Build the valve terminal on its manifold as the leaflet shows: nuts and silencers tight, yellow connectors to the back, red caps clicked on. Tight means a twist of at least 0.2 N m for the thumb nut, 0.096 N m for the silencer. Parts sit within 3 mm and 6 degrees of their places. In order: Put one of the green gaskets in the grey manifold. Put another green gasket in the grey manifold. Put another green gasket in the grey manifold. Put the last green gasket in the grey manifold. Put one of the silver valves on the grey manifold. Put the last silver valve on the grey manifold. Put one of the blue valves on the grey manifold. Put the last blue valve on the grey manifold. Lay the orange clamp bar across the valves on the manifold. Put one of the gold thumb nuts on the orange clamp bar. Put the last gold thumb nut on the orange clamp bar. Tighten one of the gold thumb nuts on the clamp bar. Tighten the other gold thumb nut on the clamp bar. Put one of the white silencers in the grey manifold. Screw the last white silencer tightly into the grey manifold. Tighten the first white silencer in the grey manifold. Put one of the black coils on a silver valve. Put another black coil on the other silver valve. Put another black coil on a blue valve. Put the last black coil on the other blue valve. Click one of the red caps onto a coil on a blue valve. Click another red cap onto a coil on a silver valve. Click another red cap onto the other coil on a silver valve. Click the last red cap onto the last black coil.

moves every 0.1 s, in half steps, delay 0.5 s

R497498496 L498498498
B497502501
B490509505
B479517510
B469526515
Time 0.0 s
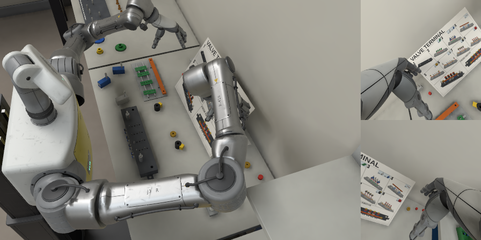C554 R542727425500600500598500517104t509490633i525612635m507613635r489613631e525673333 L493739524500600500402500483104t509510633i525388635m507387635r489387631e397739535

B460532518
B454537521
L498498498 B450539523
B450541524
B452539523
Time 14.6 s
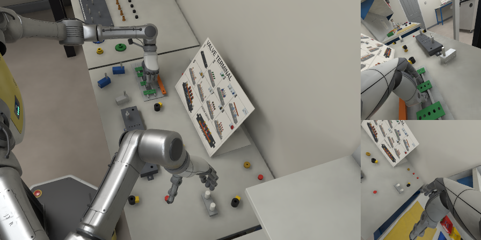C554 R508713350492595470584523550104t509490633i525612635m506613635r489613631e440674281 L465800530481598490468503595017t515473634i517426636m507453580r489456571e390732535

Lt500499500i500502500
Lt501493499i501508498m500500499r500500499
L498496498t501485496i502515495m500500496r500500497
L498492498t502482495i503518494
L498490500t501485495i502514495m500500497r500500497
L498488500t501486496i502513496m500500497r500500497
L498488500t501487497m500500497r500500497
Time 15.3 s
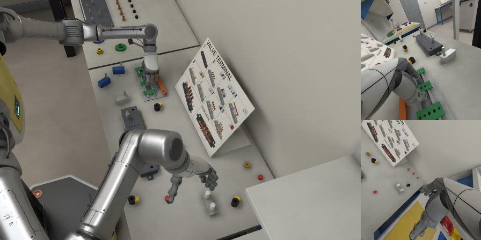C554 R508713350492595470584523550104t509490633i525612635m506613635r489613631e440674281 L465800530481598490468503595012t515470634i517430636m507453580r489456571e390732535

Lt501488497i502512497m500500497r500499497
L496496501t501488497i501511497m500500497r500499497
Lt501490497i501509497m500500497r500499497
Lt500493498i500507498m500500497r500499497
L498496500t500496499i500504499m500499498
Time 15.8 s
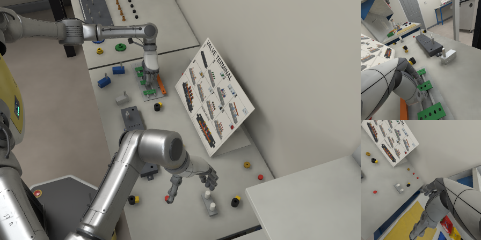C554 R508713350492595470584523550104t509490633i525612635m506613635r489613631e440674281 L465798530481598490468503595009t516468634i517433635m507453575r489456567e389732535

L498484498t500496499r500500501
L496468490t500495499i501505499
L495452466t500495499m500500501
L494444438t500495499
L493450414t500495499i500504499
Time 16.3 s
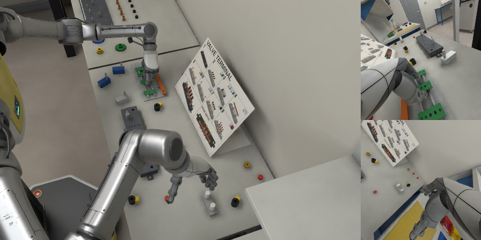C554 R508713350492595470584523550104t509490633i525612635m506613635r489613631e440674281 L465798530481598490468503595009t516468634i517433635m507453570r489455562e389732535

L493462402500498500500t500496499m500500502r500500501
L493474394t500496499
L493482392t500497499i501503499r500501502
L493488392t500496499m499500501
L491492392498498500500t500495499i501505499
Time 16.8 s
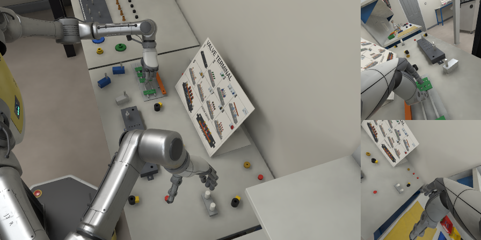C554 R508713350491595470584523550104t509490633i525612635m506613635r489613631e440674281 L465788521481598491468503595010t515469634i517432635m507452570r489454563e384734537

L491494392t500492498i500508498r500499499
L491498392t501489497i501511497m500500498r500499498
L491502392t500490498i501510497m500500497r500499497
L493506394500498500500t500491498i501509498
L493510394t500492498i501508498m500499498r500499498e513528441
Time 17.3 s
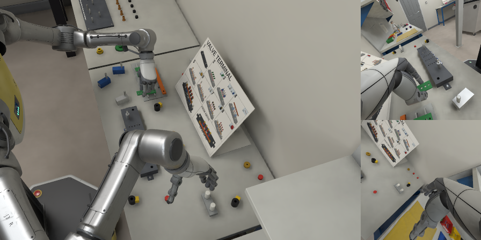C554 R508713350491595470584523550104t509490633i525612635m506613635r489613631e440674281 L464782493481598491467502594011t515469634i517432635m507452572r489455565e382741530

L492516396t500493498i501507498e512528437
L491520402t500495499i501505499
L493524416500498498500t500497499i501504499m500501502r500501502
L495528442t500497499i501503499m500501503r500501503
L497528466t500498499i500503499m500501504r500501504
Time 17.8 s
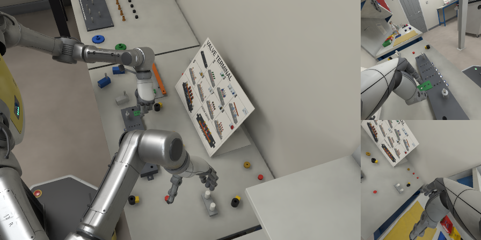C554 R508713350492595470584523550104t509490633i525612635m506613635r489613631e440674281 L463783465481598491466502594010t516468634i516432635m507452569r489454562e385748518

L496520486t500497499m500501504r500501503
L498512498t500493499i500507499m500500502
L496506501t501488498i502511497m500499499r500500499
L496504501t501487497i502512496m500500497r500499497
Lt500491498i501509497m500500497
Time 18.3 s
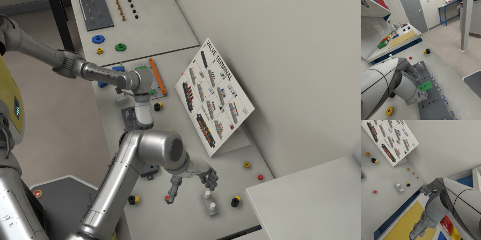C554 R508713350492595470584523550104t509490633i525612635m506613635r489613631e440674281 L463789444481598491465502594011t515469634i517432635m507452571r489454563e387753507

Lt500494498i500506498m500500497r500499497
Lt500496499i501504499m500499499r500500499
Lt500497499i501503499m500500501r500500501
Lt500496499i501504499m500500502r500501502
L498500502t500495499i500505499m500500502
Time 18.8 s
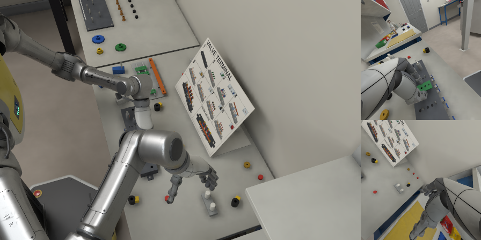C554 R508713350492595470584523550104t509490633i525612635m506613635r489613631e440674281 L462792443481598491465502594009t516468634i517433635m507453571r489454563e386753506

L499500504498502500500t500491498i500508498m500500501
L499500504t500490498i501510498m500500498r500499499
L498502502t500492498i501509498m500499497r500499498
L498504500t500494499i501507498
L498504500t500495499i501505498m500500501
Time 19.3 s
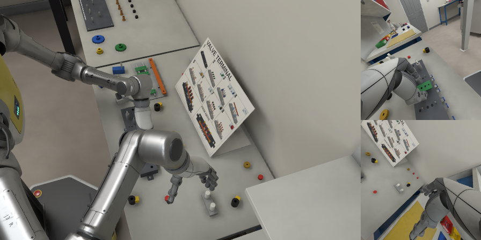C554 R508713350492595470584523550104t509490633i525612635m506613635r489613631e440674281 L462793443482598491465502594010t515469634i517432635m507452571r489455563e386753506

Lt500497499i501504499m500501502r500501501
Lt499497499i500502499m500501503r500501503
Lt500497499m500501504r500501504
Li500504499
Lt500496499m500500501r500500501
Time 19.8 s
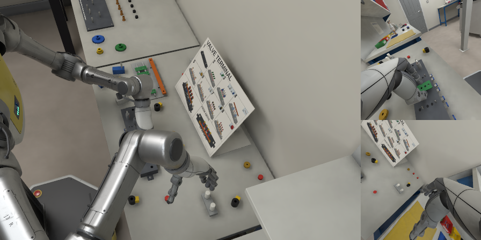C554 R508713350492595470584523550104t509490633i525612635m506613635r489613631e440674281 L463794443481598490466503594010t515468634i516432635m507451569r489454561e386753506

Lt500499500i500502500m500499499r500500499
Lt500501500i500499500m500500498r500500498
hold
Lt500501500i500499500m500500499
Lt500501500i500499500
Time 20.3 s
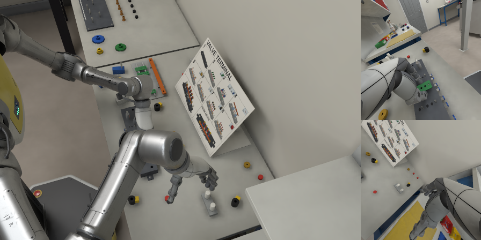C554 R508713350492595470584523550104t509490633i525612635m506613635r489613631e440674281 L463794443481598490466503594010t515469634i516432635m507453573r489455565e386753506

L498496502t500503500i500497500
L498490502i500497500m500500502r500500502
L499482504i500497500m500500505r500501504
L499470518m499500505r500501506
L502462538500502500500m499500505
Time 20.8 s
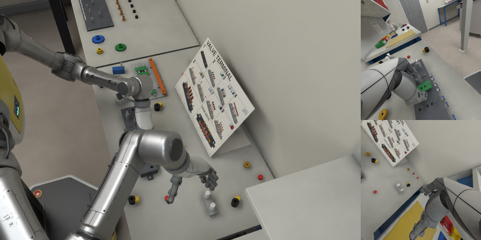C554 R508713350492595470584523550104t509490633i525612635m506613635r489613631e440674281 L463794443481598490466503594012t515470634i516430635m507453571r489455564e386753506

L507464570m500501503r500500503
L511472595498504500500m500500502
L512482614498504500500m500499502
L512488616500504500500m500499502r500500501e503470548
L512494616500504500500e505470542
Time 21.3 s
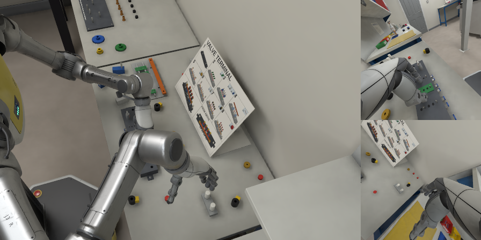C554 R508713350492595470584523550104t509490633i525612635m506613635r489613631e440674281 L463789445481598491466503594017t515473634i517426635m507453576r489456569e387751509

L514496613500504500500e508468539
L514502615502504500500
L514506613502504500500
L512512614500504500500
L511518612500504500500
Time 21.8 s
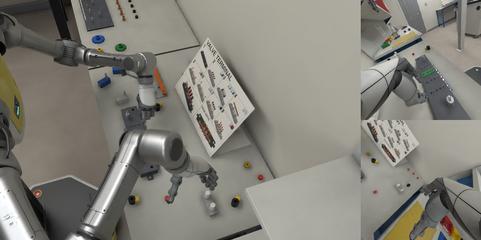C554 R508713350492595470584523550104t509490633i525612635m506613635r489613631e440674281 L465784468481598490469503595017t515473634i517426635m507453579r489456571e386746520

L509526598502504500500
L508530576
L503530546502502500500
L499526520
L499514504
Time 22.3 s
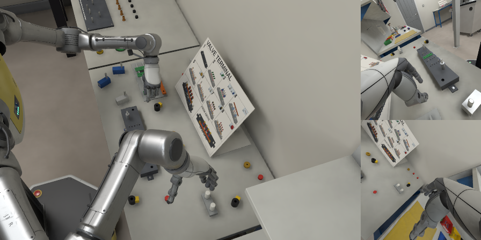C554 R508713350492595470584523550104t509490633i525612635m506613635r489613631e440674281 L469786498481598491472504596017t515473634i517426635m507453580r489456571e388737530

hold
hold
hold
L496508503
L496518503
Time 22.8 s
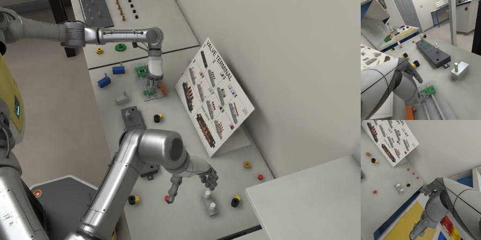C554 R508713350492595470584523550104t509490633i525612635m506613635r489613631e440674281 L471794515481598491474504597017t515473634i517426635m507453580r489456571e393733531

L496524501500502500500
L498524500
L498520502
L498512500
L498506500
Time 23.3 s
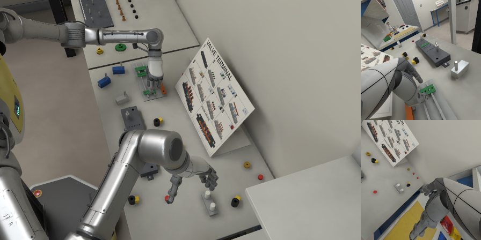C554 R508713350492595470584523550104t509490633i525612635m506613635r489613631e440674281 L471794515481598492474503597017t515473634i517426635m507453580r489456571e393733531

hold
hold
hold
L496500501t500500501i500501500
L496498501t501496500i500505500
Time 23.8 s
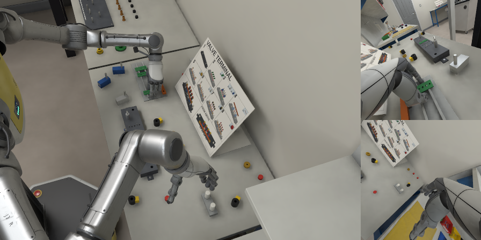C554 R508713350492595470584523550104t509490633i525612635m506613635r489613631e440674281 L471800515481598492475503597017t515473634i517426635m507453580r489456571e394734529

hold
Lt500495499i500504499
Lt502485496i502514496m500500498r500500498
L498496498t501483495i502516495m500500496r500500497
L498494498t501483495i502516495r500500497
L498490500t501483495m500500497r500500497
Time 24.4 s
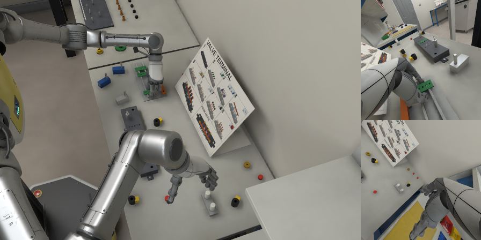C554 R508713350492595470584523550104t509490633i525612635m506613635r489613631e440674281 L471800515481598492475503597015t515472634i517427635m507453580r489456571e394734529

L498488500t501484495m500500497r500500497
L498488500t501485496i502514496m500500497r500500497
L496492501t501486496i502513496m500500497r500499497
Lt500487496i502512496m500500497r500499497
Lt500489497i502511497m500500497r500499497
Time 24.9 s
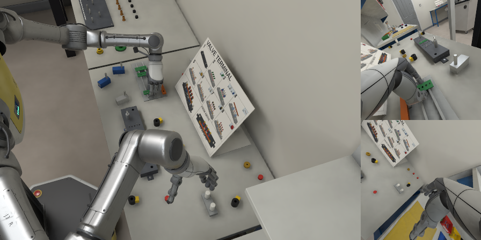C554 R508713350492595470584523550104t509490633i525612635m506613635r489613631e440674281 L471800515481598492475503597008t516467633i517432635m507453576r489456568e394734529

Lt500489497i502510497m500500497r500499497
L498494500t500490497m500500497
L497482496t500490497m500499498r500499498
L496466488t500490497r500499499
L496450462500498500500t500489497i501511497
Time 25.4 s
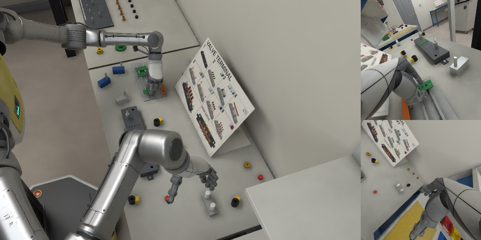C554 R508713350492595470584523550104t509490633i525612635m506613635r489613631e440674281 L471798515481598492475503597008t516467634i517432635m507452572r489455564e394733530

L494442434t500487496i501512496
L492450408498498500500t501486496i502513496
L490462394498498502500t501486496
L491474388498496502500t501486496
L491482388t500486496
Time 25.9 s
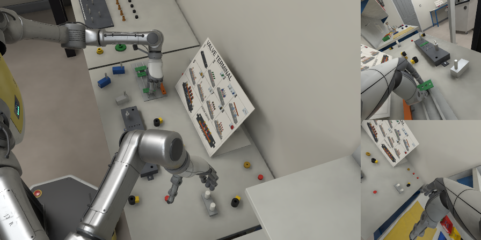C554 R508713350491595470584523550104t509490633i525612635m506613635r489613631e440674281 L471793513481598492475503597009t516467634i517432635m507452568r489454560e391734531

L490490384498498500500t500486496i501514496
L490494384498498500500t500486496
L490500386498496500500t501486496
L491504388t500487497i502513496
L491508388498496500500t500488497i502511496
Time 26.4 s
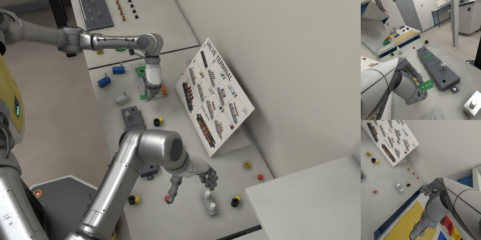C554 R508713350491595470584523550104t509490633i525612635m506613635r489613631e440674281 L469783488480598492472502596009t516467633i518432635m507452568r489453560e389740526

L489512388t500489497i502510497
L490520394t500491498i501508498
L492526408500498498500t500491498i501509498
L494530436t500491498
L494530462t500492498i502508498e497516466
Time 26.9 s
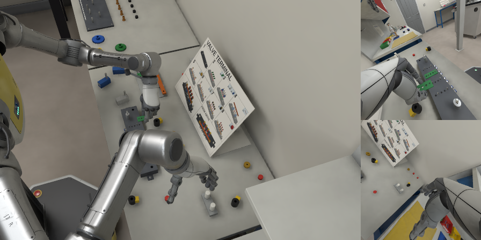C554 R508713350492595470584523550104t509490633i525612635m506613635r489613631e440674281 L468783458480598491470503595009t516467634i516432635m507452568r489453560e392746514

L496522485t499493498i501507498
L495512497498498500500t499495499i500505499r500500501
L498506502t499495499m500500501
L498504502t499496499i500504499m500500502r500501502
Lt499497499i501504499m500501503r500501502
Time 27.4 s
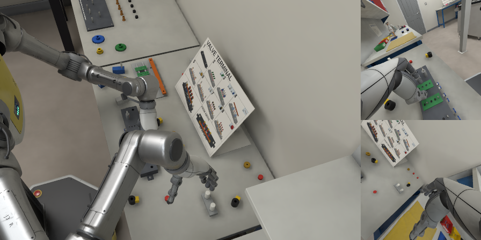C554 R508713350492595470584523550104t509490633i525612635m506613635r489613631e440674281 L467789435480597491469503595009t516467634i517431635m507452568r489453560e394751501

Lt499498499i501503499m500501503r500501503
Lt499498499i501502499m500501503r500501503
Lt499495499i500504499
Lt500490498i501509498
Lt500485496i502515496m500499499r500499499
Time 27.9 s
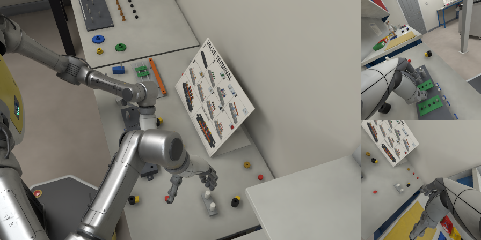C554 R508713350492595470584523550104t509490633i525612635m506613635r489613631e440674281 L467793433480597490468503595010t516468634i516431635m507452569r489454562e393752500

L498500502502502500500t500484495i502516495m500499498r500499497
L498502502t500486496i502514496m500500497
L498502500t500489497i502511497m500499497r500499497
L496504501t499491498i501509498
L496504501t499493498i501507498
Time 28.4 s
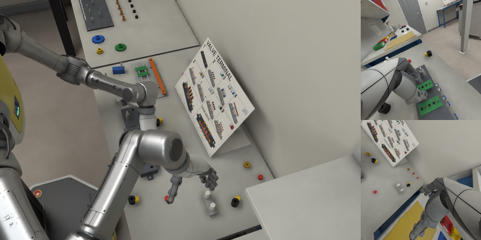C554 R508713350492595470584523550104t509490633i525612635m506613635r489613631e440674281 L467793433480597490468503595009t516467634i517431635m507453573r489455565e393752500

Lt499494499i501506499
Lt499496499i501504499m500500501r500501501
Lt499497499i500503499m499501503r500501503
Lt499498499i500503499m499501504r500501504
Lt499498500i500502500m500500502r500501502
